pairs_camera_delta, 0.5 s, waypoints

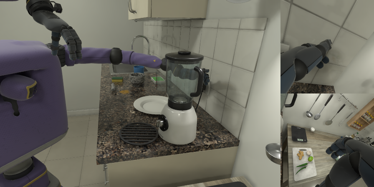R -219 -117 515, 0 93 37, 83 21 -52, 83, tips 17 -11 104, 26 92 107, 7 92 107. L 283 -50 841, 29 70 -65, -94 10 -32, 0, tips 59 -81 68, 26 -78 102, 7 -78 102. Camera 482, 0 -93 -37

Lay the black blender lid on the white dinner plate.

R: position x=+0 y=+0 z=+0 | L: position x=-23 y=-124 z=-72 rotation rx=+28.6 ry=+3.0 rz=+7.7 thumb thumb_x=+0 thumb_y=+0 thumb_z=+0 index index_x=+0 index_y=+0 index_z=+0 middle middle_x=+0 middle_y=+0 middle_z=+0
